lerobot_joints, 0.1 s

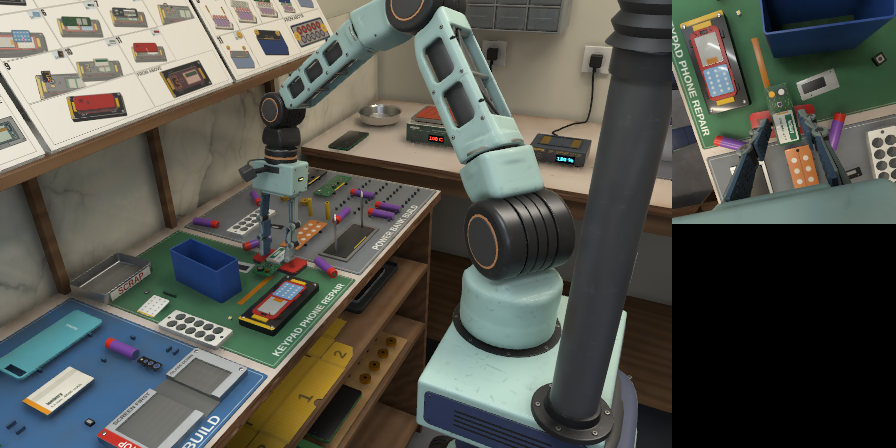R joints 42 40 30 96 -9 52 78, 520 -124 38, 0 21 -98, 100 0 0, 48. Torso joints 328. Base. Camera -89 671 623, 45 -76 -47, -87 -49 -4
{"j1.pos": 42.3, "j2.pos": 39.8, "j3.pos": 30.1, "j4.pos": 96.1, "j5.pos": -9.0, "j6.pos": 52.1, "j7.pos": 77.9, "grip.pos": 35, "t1.pos": 328.3, "forward.pos": 0.0, "left.pos": 0.0, "turn_left.pos": 0.0}

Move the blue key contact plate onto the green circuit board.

{"j1.pos": 42.5, "j2.pos": 37.8, "j3.pos": 30.6, "j4.pos": 97.4, "j5.pos": -8.1, "j6.pos": 52.6, "j7.pos": 78.1, "grip.pos": 35, "t1.pos": 328.3, "forward.pos": -0.1, "left.pos": 0.1, "turn_left.pos": 0.0}
